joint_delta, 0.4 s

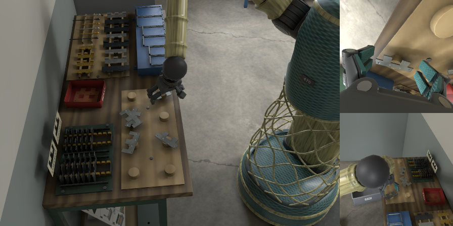R joints 139 38 24 120 -78 -71 156, 620 -359 37, -7 -40 -91, 99 -17 0, 105. Torso joints 560. Camera 1198 470 1038, -40 -54 -74, -80 60 -1

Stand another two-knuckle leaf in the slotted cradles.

R486500501500489507509500 T499
